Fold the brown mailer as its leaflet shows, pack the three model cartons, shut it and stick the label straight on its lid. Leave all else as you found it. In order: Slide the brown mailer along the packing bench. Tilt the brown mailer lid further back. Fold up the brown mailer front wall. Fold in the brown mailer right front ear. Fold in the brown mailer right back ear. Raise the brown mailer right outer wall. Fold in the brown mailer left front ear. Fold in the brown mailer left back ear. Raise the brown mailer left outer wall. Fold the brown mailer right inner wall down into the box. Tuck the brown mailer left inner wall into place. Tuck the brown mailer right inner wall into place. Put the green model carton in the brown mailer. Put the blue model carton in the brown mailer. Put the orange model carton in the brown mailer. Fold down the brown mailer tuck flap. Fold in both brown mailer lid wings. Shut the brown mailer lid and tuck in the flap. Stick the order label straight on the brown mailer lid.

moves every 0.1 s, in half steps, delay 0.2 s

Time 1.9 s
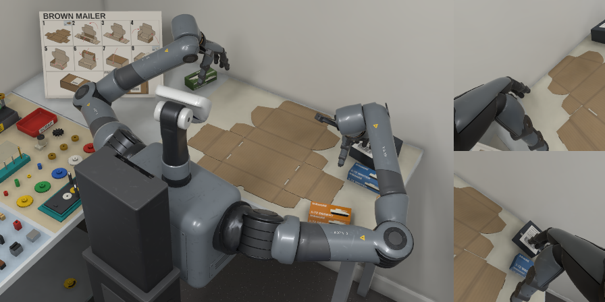C542 R599772554500600500562501579096t517487622i529606624m506607625r482607621e600749450 L498749618500600500437500422096t517513622i529394623m506393625r482393621e408753584

hold
R500496500 L500496500
R500486500e500488500 L500486500e500488500
R500474500e500474500 L500474500e500474500
R499462499e500462500 L499462499e500462500
R499452499e500458500 L499452499e501456501
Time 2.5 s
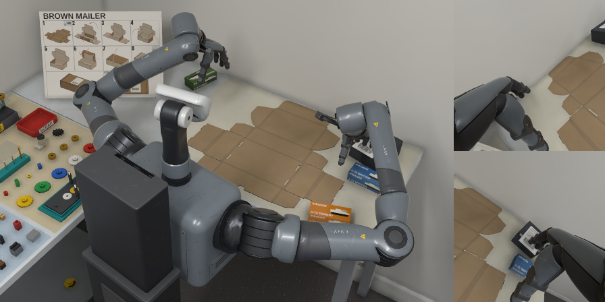C542 R599770554500600500562501579096t517487622i529606624m506607625r482607621e600748450 L498747618500600500437500422096t517513622i529394623m506393625r482393621e408752585

R500448500e501454501 L500448500e504454502
R500452500e500454500 L500452500e501454501
R500458500e500458500 L500458500e500458500
R500458500e500458500 L500458500e500458500
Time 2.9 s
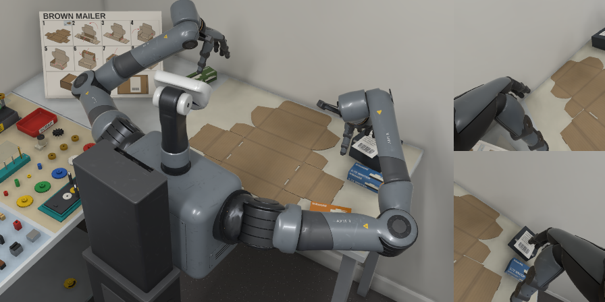C542 R599760554500600500562501579096t517487622i529606624m506607625r482607621e600739450 L498737618500600500437500422096t517513622i529394623m506393625r482393621e409743585

R500458500e500458500 L500458500e500458500
R500458500e500458500 L500458500e500458500
R500458500e500458500 L500460500e500458500
R500460500e500460500 L500460500e500460500
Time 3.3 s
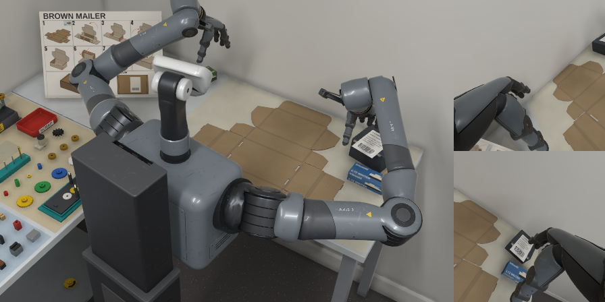C542 R599751554500600500562501579096t517487622i529606624m506607625r482607621e600730451 L498728618500600500437500422096t517513622i529394623m506393625r482393621e409734585

R500462500e500462500 L499462499e500462500
R500464500e500464500 L500462500e500464500
R500464500e500462500 L500464500e500462500
R499464499e499464499 L500464500e499464499
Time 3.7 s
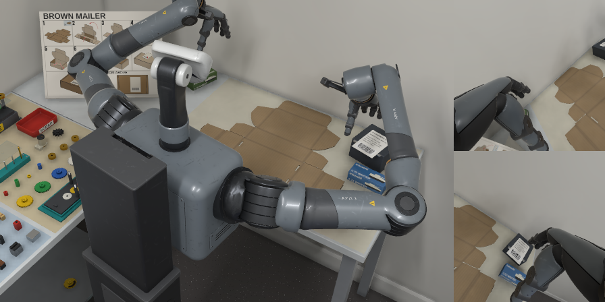C542 R599742554500600500562501579096t517487622i529606624m506607625r482607621e600721451 L497719618500600500437500422096t517513622i529394623m506393625r482393621e409725585

R499464499e500462497 L500464500e499462499
R500470500e500462497 L501468499e496462496
R501480499e500472500 L500480497e497474497
R500492500
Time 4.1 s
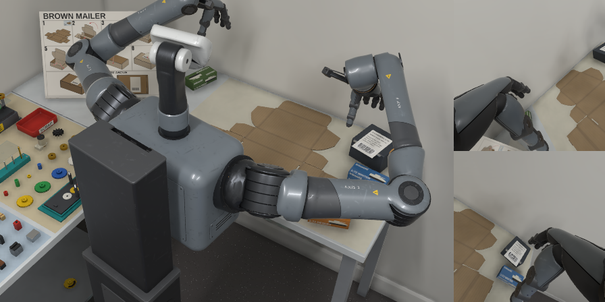C542 R599735554500600500562501579096t517487622i529606624m506607625r482607621e600713450 L498711618500600500437500422096t517513622i529394623m506393625r482393621e409717585

hold
hold
hold
hold
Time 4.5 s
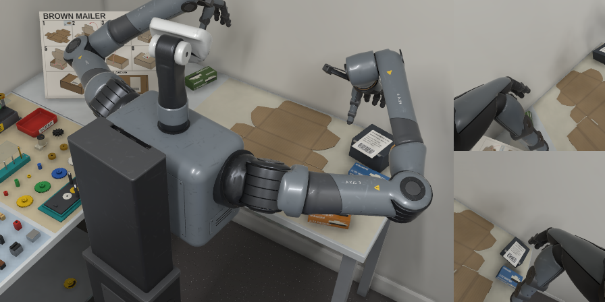C542 R599733554500600500562501579096t517487622i529606623m506607625r482607621e600710450 L498710618500600500437500422096t517513622i529394623m506393625r482393621e408714584

B499500501
B492500504
B479500510
B464499517
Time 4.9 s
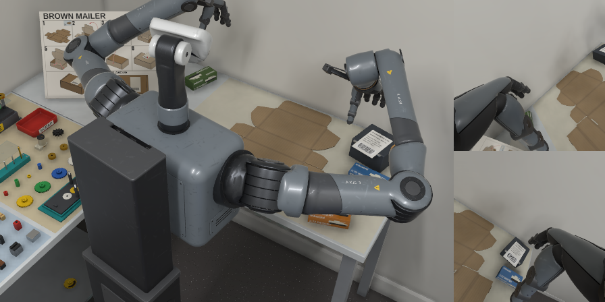C542 R599733554500600500562501579096t517487622i529606623m506607625r482607621e600710450 L497710618500600500437500422096t517513622i529394623m506393625r482393621e408714584

B453499524
R489490491 L488492490 B445499527
B440498528
B438498529
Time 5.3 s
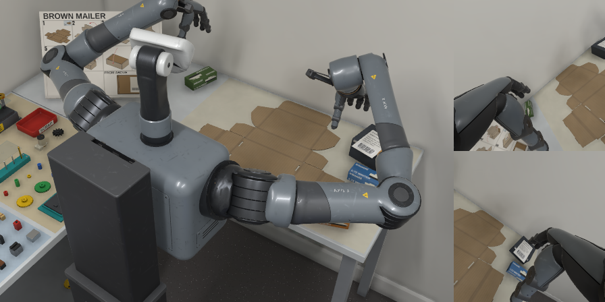C542 R584733548499600499557501582096t517487622i529606623m506607625r482607621e592710445 L479710606500600500442500419096t517513622i529394623m506393625r482393621e395714571

L501500501 B441498527
B447499522
B456499519
R504502502 L506502503 B468500514
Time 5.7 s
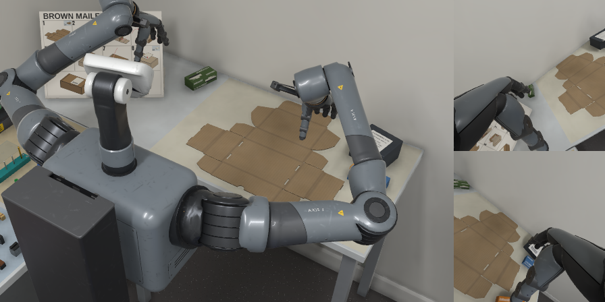C542 R561733536500600500550500587096t517487622i529606623m506607625r482607621e579710435 L451710585501600500449500414096t517513622i529394623m506393625r482393621e371714543

B482500508
L508504509
hold
hold
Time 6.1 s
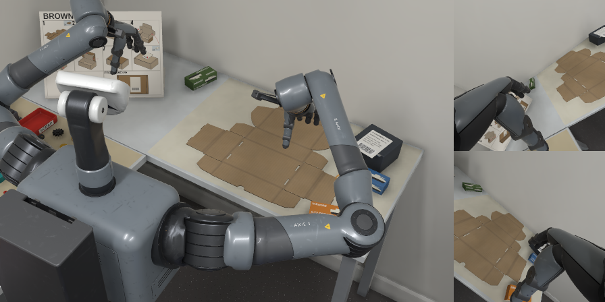C542 R551732529500600500547500588096t517487622i529606623m506607625r482607621e571710428 L440709574501600500452501412096t517513622i529394623m506393625r482393621e359714526

hold
hold
hold
hold
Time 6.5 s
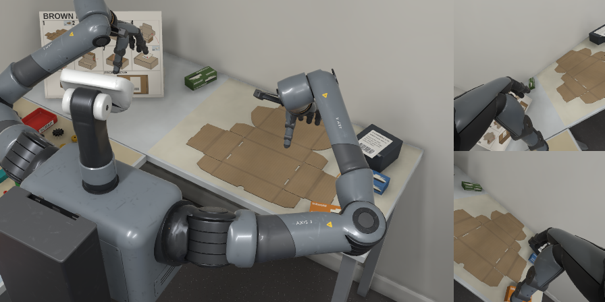C542 R552733530500600499547501588096t517487622i529606623m506607625r482607621e571710428 L441710576500600500452500412096t517513622i529394623m506393625r482393621e359714527

hold
hold
hold
L500500500
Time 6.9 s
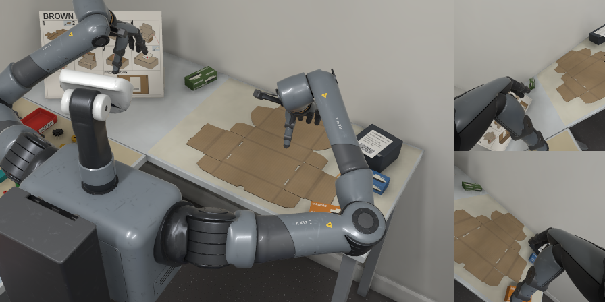C542 R552733530500600499547501588096t517487622i529606623m506607625r482607621e571710428 L441710576500600500452500412096t517513622i529394623m506393625r482393621e359714527

L504502507500500497500
L513506523497502491500e515520508
L523514539495504486500e525530512
L533524554494504481500e536542516
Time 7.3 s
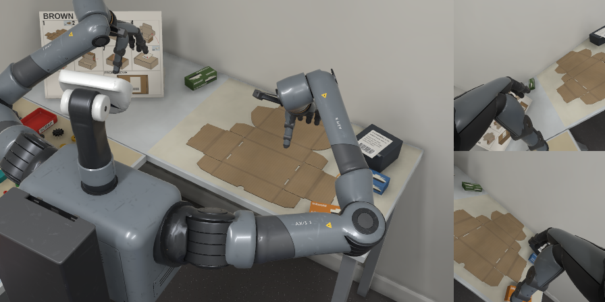C542 R552733530500600500547501588096t517487622i529606623m506607625r482607621e571710428 L442710577502600500452501412096t517513622i529394623m506393625r482393621e359714527

L543536567494504479500e550550519
L555550574494504479500e563560518
L567568575492504477500e573564514
L579586571492506480500e582566509
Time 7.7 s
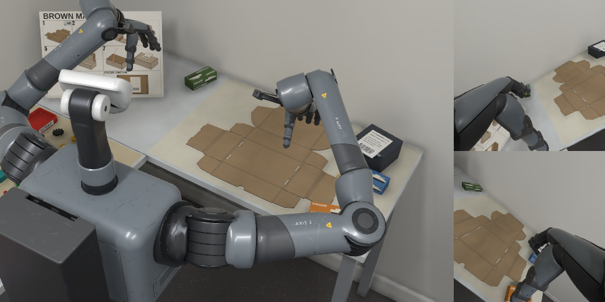C542 R552733530500600500547500588096t517487622i529606623m506607625r482607621e571710428 L450716589516599494449503414096t517513622i529394623m506393625r482393621e367722530

L590602564494506481500e590564503
L600614549492506486500e595560497
L606620530493508490500e595554488
L610620510497510494500e593546482
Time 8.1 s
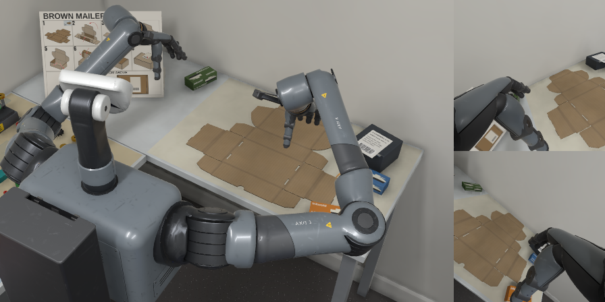C542 R552733530500600500547501588096t517487622i529606623m506607625r482607621e571710428 L469735603529595486446505416096t517513622i529394623m506393625r482393621e385736533

L606614494497510497500e586538478
L597602481497510500500e577530477
L583586475499508501500e565524478
L565566476501508501500e549518479
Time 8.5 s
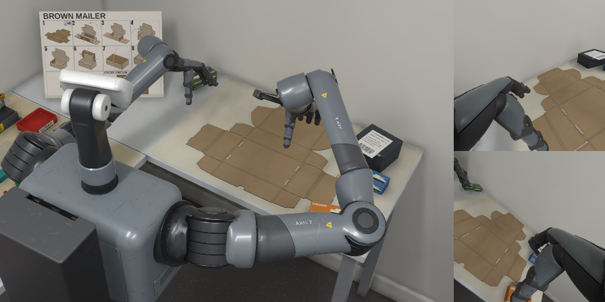C542 R552733530500600500547501588096t517487622i529606623m506607625r482607621e571709428 L492760604531593480440503420096t517513622i529394623m506393625r482393621e405745530

L543544482501506501500e532510484
L523520490e517504492
L507506496
hold
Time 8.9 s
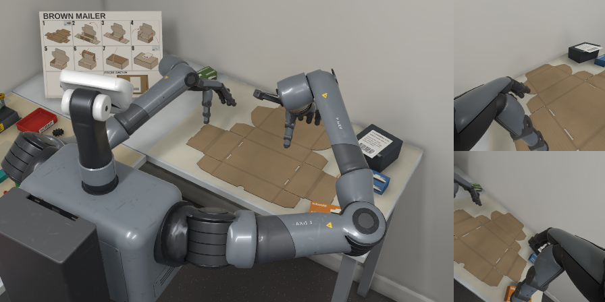C542 R552733530500600500547501588096t517487622i529606623m506607625r482607621e571710428 L504772599529593478435502424096t517513622i529394623m506393625r482393621e416749526

hold
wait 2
R496500501500500503500
R489502502503502509500
R479504503504506519500e500504497
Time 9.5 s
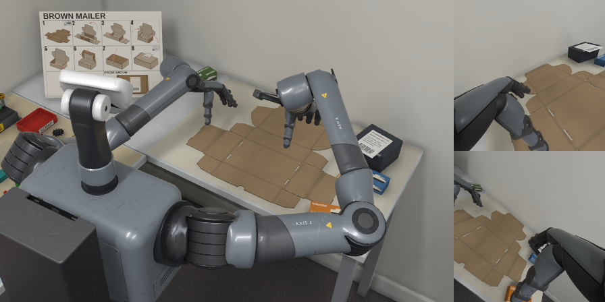C542 R552733530500600500547501588096t517487622i529606623m506607625r482607621e571710428 L504773599529593478436502424096t517513622i529394623m506393625r482393621e417749525

R470504503505508526500e500500497
R462504506506510533500e502502493
R454502507507514543500e500508494
R447498508505518553500e500508494
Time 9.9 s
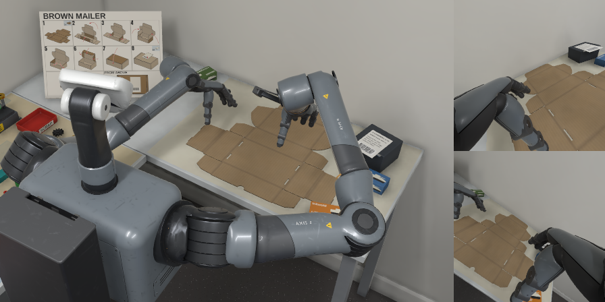C542 R547734531488599502550505587096t517487622i529606623m506607625r482607621e571710428 L504773599529593478436502424096t517513622i529394623m506393625r482393621e417749525

R443492509505522561500e500506494
R442484511502526569500e500510492
R443474512499530575500e499514496
R446464515495536583500e499516493
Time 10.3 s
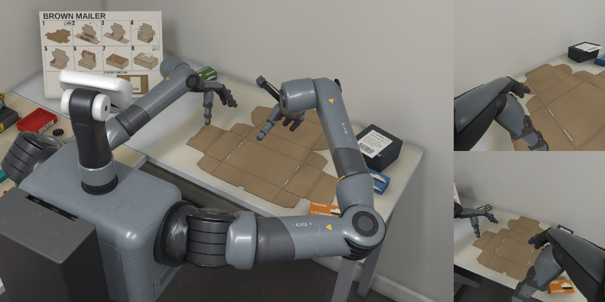C542 R535733533453588510556521580096t517487622i529606623m506607625r482607621e571711427 L504773599529593478436502424096t517513622i529394623m506393625r482393621e417749525

R455456517489540592500e500512489
R470446520483544600500e499512493
R488440525478548605500e499516490
R507436529472550611500e499514490
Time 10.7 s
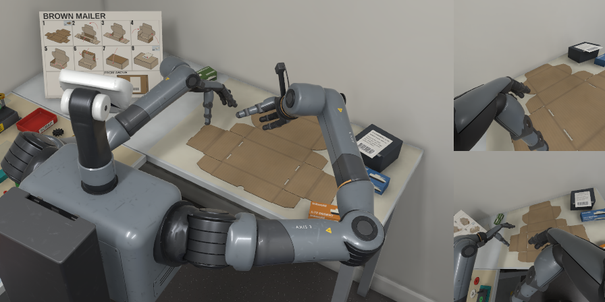C542 R522724537415546525551558564096t517487622i529606623m506607625r482607621e571714425 L504773599529593478436502424096t517513622i529394623m506393625r482393621e417749525

R530438532464550618500e499514487
R554446537459550623500e498518489
R575460540454550627500e498518489
R596478539448548632500e496522487
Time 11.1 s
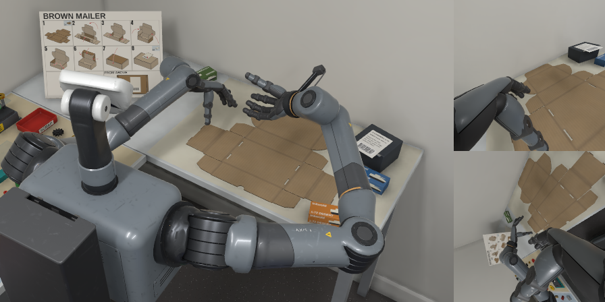C542 R523708544419483555504594535096t517487622i529606623m506607625r482607621e571717423 L504773599529593478436502424096t517513622i529394623m506393625r482393621e417749525

R612500535445546635500e496520487
R616518534448544635500e496520490
R604516545466546625500e490538507
R589510554482550613500e478566529
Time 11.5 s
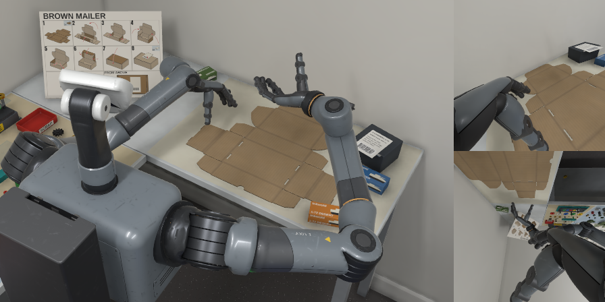C542 R545702554479459589427567514096t517487622i529606623m506607625r482607621e570721421 L504773599529593478436502424096t517513622i529394623m506393625r482393621e417749525

R580520554487552607500
R576540541486550606500
R570564528485548604500
R560586515483544606500
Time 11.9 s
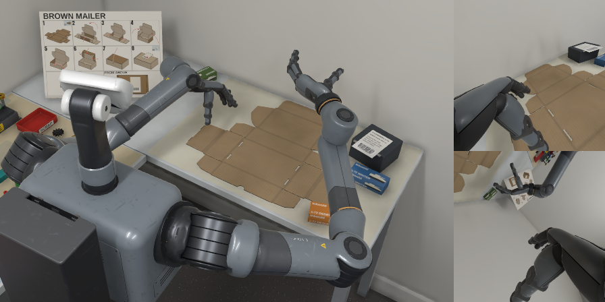C542 R568707565539487591408492538096t517487622i529606623m506607625r482607621e566732426 L504773599529593478436502424096t517513622i529394623m506393625r482393621e417749525

R545602507482542604500
R528614498481540600500
R510620493478538597500
R512614486475534588500
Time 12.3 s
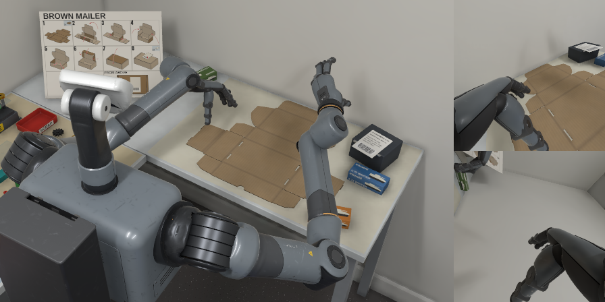C542 R582726568557539573454442567096t517487622i529606623m506607625r482607621e557746433 L504773599529593478436502424096t517513622i529394623m506393625r482393621e417749525

R521598481473530577500e476514525
R518584478471522568500e485504525
R501574477471514563500e489500526
R484562480471510557500e491498522
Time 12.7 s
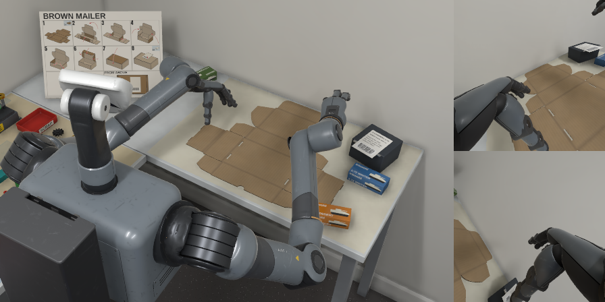C542 R585752565531581550513445582096t517487622i529606623m506607625r482607621e549754438 L504773599529593478436502424096t517513622i529394623m506393625r482393621e417749525

R474550481474506551500e492496521
R470540482477502543500e494496517
R469530485482498536500e494496514
R469522488485496531500
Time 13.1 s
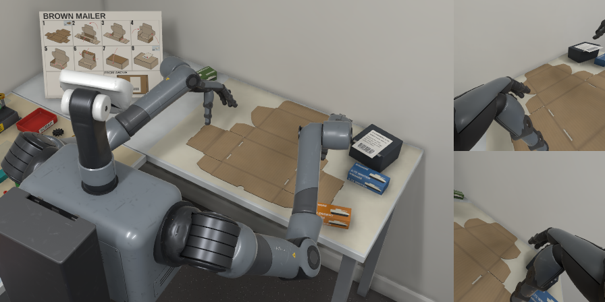C542 R581767560495595529538475589096t517487622i529606623m506607625r482607621e547753443 L504773599529593478436502424096t517513622i529394623m506393625r482393621e417749525

R476516489489498524500
R482510492492498515500
R490504495495498510500
R496500498
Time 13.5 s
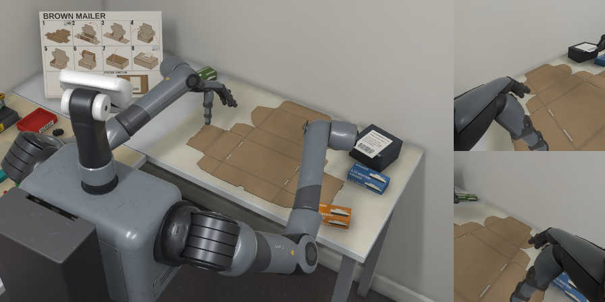C542 R574772557472594518540494591096t517487622i529606623m506607625r482607621e546753445 L504773599529593478436502424096t517513622i529394623m506393625r482393621e417749525

hold
hold
R504538504 L504538504
R510576510500502500500 L511576509500502500500
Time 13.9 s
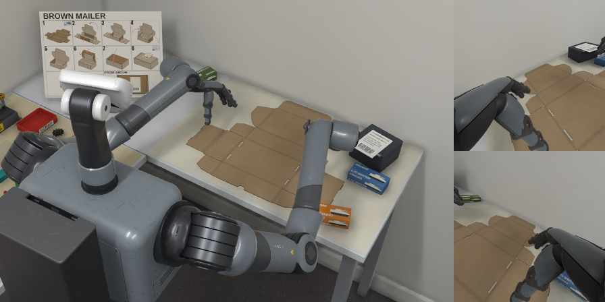C542 R573773556468593516540498592096t517487622i529606623m506607625r482607621e546753446 L504773599529593478436502424096t517513622i529394623m506393625r482393621e417749525

R511596512 L514594512
R511590509 L511588512
R504570504 L505568506503500500500
R501544501 L503544500
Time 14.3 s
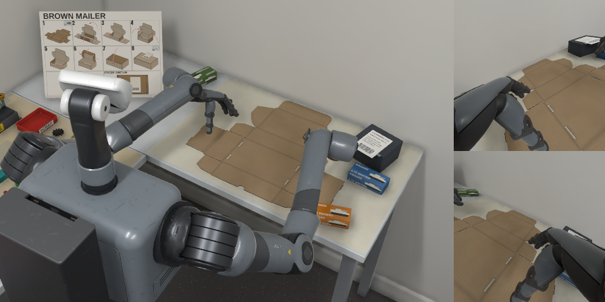C542 R574786558468593516540498591096t517487622i529606623m506607625r482607621e544754447 L506785601528593477435502424096t517513622i529394623m506393625r482393621e420749524

R500528500 L500528500
R500520500 L497522500
R500514500 L500512500
L500506500
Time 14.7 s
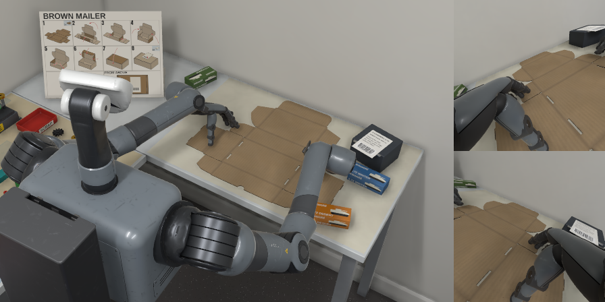C542 R575797558468593516541498591096t517487622i529606623m506607625r482607621e542755448 L507797602528593478435502424096t517513622i529394623m506393625r482393621e422749523

hold
R500506500
hold
hold
R487504498 L493502490
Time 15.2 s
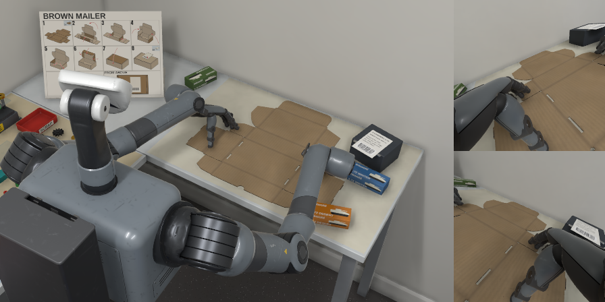C542 R575799558469593517540497591096t517487622i529606623m506607625r482607621e541755448 L507798602529594479435503424096t517513622i529394623m506393625r482393621e423749523

R475502496 L487502483
R472502499r500498501 L483500488r500502501
R476502503 L482500501
R476502509r500497501 L478500509
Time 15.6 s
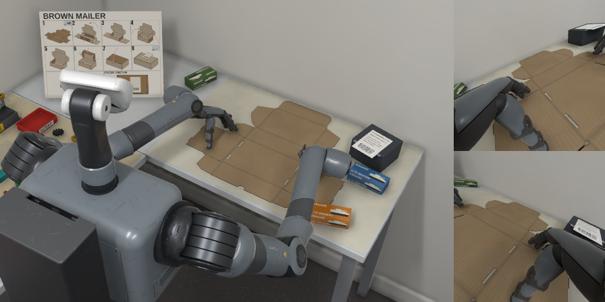C542 R572799558469593517541497591096t517487622i529606623m506607624r482609620e540757446 L505798599529594479435503424096t517513622i529394623m506393624r482392621e420752521

R473502512 L474502513
R465502516r500497501 L467502514
R458502517 L460502515r500501500
R448502515r500497501 L448502515
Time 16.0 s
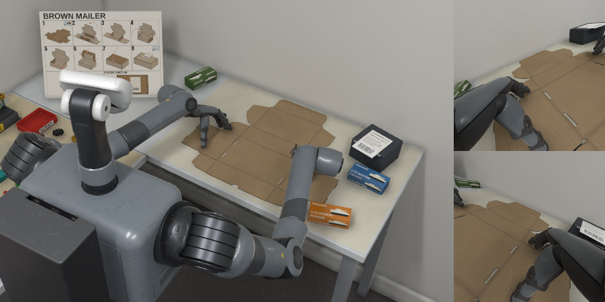C542 R567799560468593517541497591096t517487622i529606623m506607625r482608621e539758446 L500798601529593479435503424096t517513622i529394623m506393625r482393621e417753522

R443502509r500497501 L445502508
R447502484 L448502482
R454504456 L456500456
R457504439 L460500442
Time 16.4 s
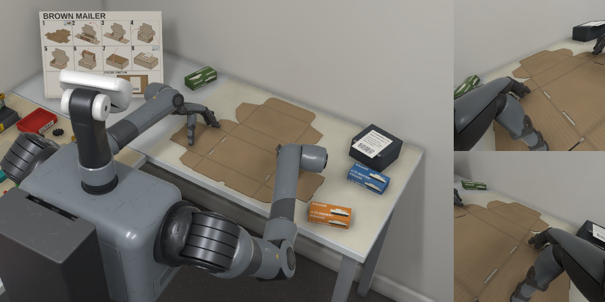C542 R556798562468593517541497591096t517487622i529606623m506607625r482607621e535761447 L489798603529593479435503424096t517513622i529394623m506393625r482393621e411754522

R460502436 L463500436
R464502441r500496501 L464500441r500502500
R467502446 L468502448
R471502451r500497500 L472502455
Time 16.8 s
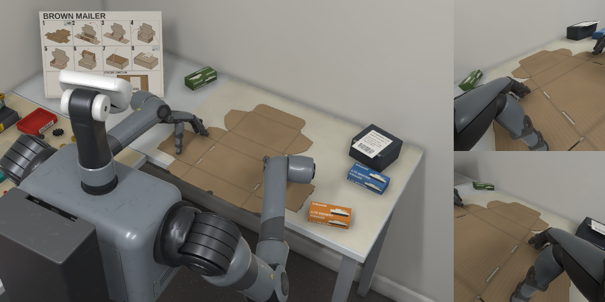C542 R547798550468593517541497591096t517487622i529606623m506607625r482607621e531768435 L481798591529594479435503424096t517513622i529394623m506393625r482393621e399763513

R475502458 L476500459r500500501
R480504467 L480500467r500500501
R483502472 L484500474
R487502477r500498501 L487502480
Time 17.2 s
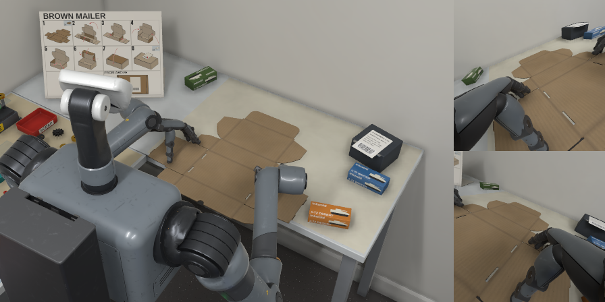C542 R541798540468593517541497591096t517487622i529606623m506607625r482606621e527772425 L475798582529593479435503424096t517513622i529394623m506393625r482393621e391768505

R491502481 L491502484r500501500
L495502491
hold
R500504500
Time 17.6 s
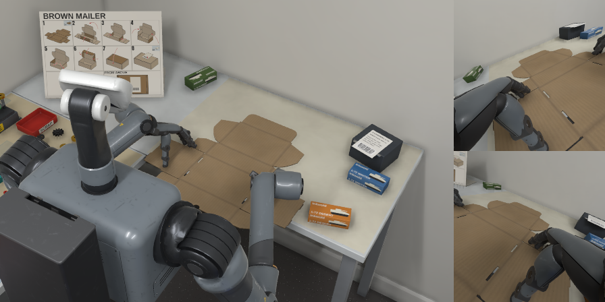C542 R539798536468593517541497591096t517487622i529606623m506607625r482607621e525774420 L472798578529593479435503424096t517513622i529394623m506393625r482392621e387769501

Lr500502500
R501498499 L504498499t500498501i500502501m500503500r500501500
R514468501497502506500r500498501 L517486495501498501500t500492502i499508501m500509500
R531440507497504511500 L533474486504496504500t500497501i500503501m500501500r500501500
R540446520498506527500r500501500 L551480467507492507500t500490502i500505501m500503500r500502501
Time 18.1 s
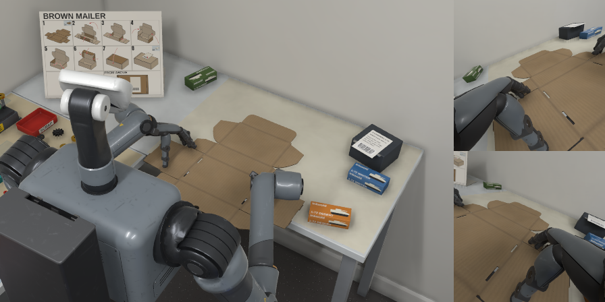C542 R539798536468593516541498591096t517487622i529606623m506607625r482606621e525774419 L472798577529593479435503424096t517512622i529395624m506395625r482393621e387769500

R546470531497510544500r500502499 L561494449508488509500t500499500i500502500m500503500r500503500
R547484539495512551500 L566502442508488509500t500497500i500505500m500505500r500505500
R547488539495512551500 L564506443508488509500t500499500i501500500m500501500r500505500
R547488539495512551500 L559512448508490509500t500485501i500506501m500504500r501506500
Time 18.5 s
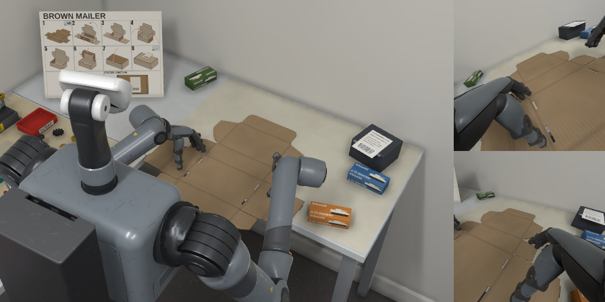C542 R547788541447583517545511589096t517487622i529606623m506607625r482606621e531770428 L483795569525596485440503420087t517504624i528402625m506400625r482396621e392771498

R545488537495512551500 L547520456507492507500t500499500i500501500m500502500r500502500
R544490538495512551500 L528524474t500496500i500503500m500502500r500503500
R544492538495512551500 L509526489504498499500t500507499i500498499
R542490537495512551500 L497516497519500488500
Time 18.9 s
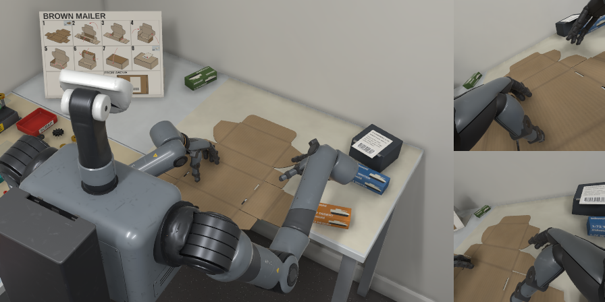C542 R556785549421558519544532584096t517487622i529606623m506607625r482607621e536763441 L495798559520598492446505416077t517498625i528406626m506403625r483402621e399774492

R540492534495512545500 L492512491533500480500t500504499
R525498521496510528500 L489512488542500475500t500503499i500499500
R505502512498504510500 L489512488541500473500
R475504517 L493516493526502484500t500503500
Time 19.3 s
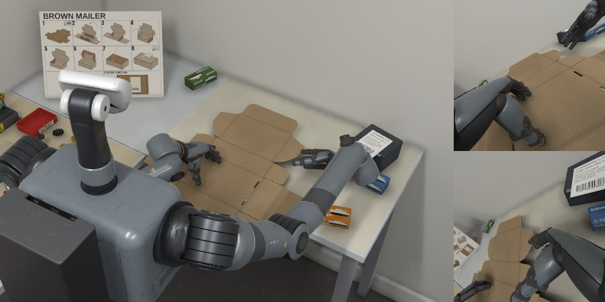C542 R564781557407528524536548580096t517487622i529606623m506607625r482607621e542749455 L495797559530595509448524418081t517502624i528404625m506403625r483404621e396776486

R451504535 L497518500
R439506543
R437504544 L500520506497500500500t500504499
R438504541 L503524509481498509500t499504499
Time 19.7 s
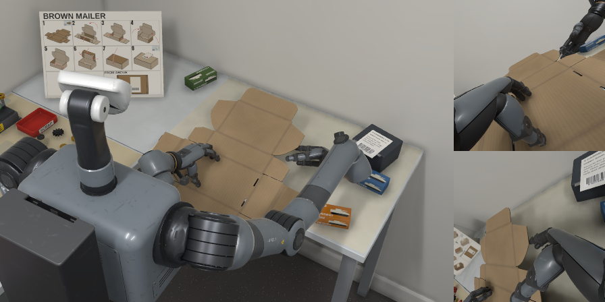C542 R557781561407527525535549580096t517487622i529606623m506607625r482607621e540749458 L494796557539589523450542424082t517502624i528404625m506404625r483403621e392778476

R441500539 L504530513465498521500
R461494523503498497500 L505536514457500527500t500505499
R480484502506494495500 L505538512455502525500
R488472484512490489500 L501536504470502517500
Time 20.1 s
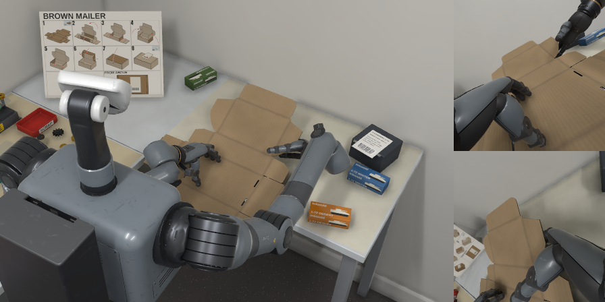C542 R544781569407527525536549580096t517487622i529606623m506607625r482607621e534751460 L495797558530595510448525418082t517502624i528404625m506403624r483403621e394777482

R485464473518486484500
R480466461521484478500 Lt499504499
R478470458524484475500 Lm500499500
R475476458525486477500
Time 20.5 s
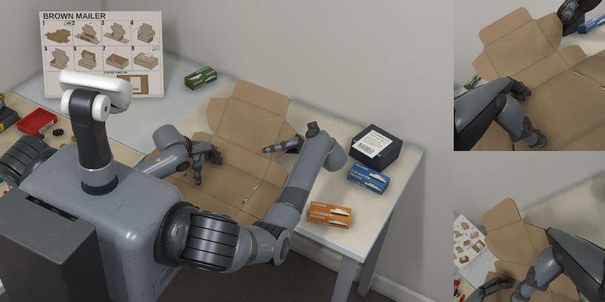C542 R541775564408533521533537587096t517487622i529607623m506607625r482607621e532756456 L495799560520598495446507416083t517503624i528404625m506404624r483403621e400775492

R472482458523488478500i500499500
R471486456522490480500e492534445 Lm500499501
R469490455521492481500e491532440
R468496453519494482500
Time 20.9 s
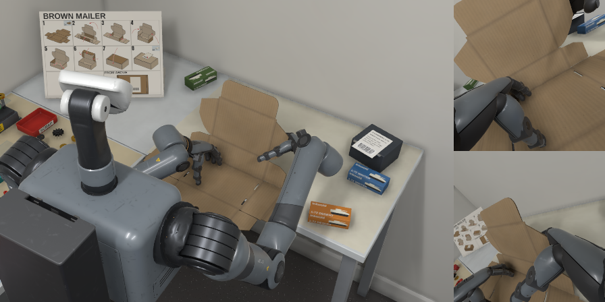C542 R536770554413545521530516594096t517487622i529606623m506607625r482607621e529765446 L496799559520598495446507416083t517503623i528404625m506404624r483403621e400775492

R472500464513494488500i500499501
R500504506497498503500i500498501
R529508552482502516500
R542518575471506524500 Lt500505499m500499500
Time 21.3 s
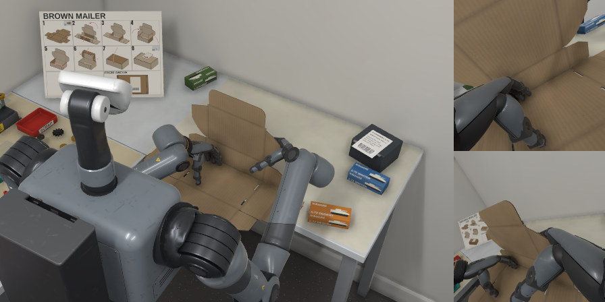C542 R531769545417551524528501596096t517487622i529607623m506607625r482607621e525771434 L495799559520598494446506416083t516503623i528404625m506403625r483403621e400775492

R541526574468512530500
R534536566466516531500
R530546562466518531500
R526556555471518527500i500501500
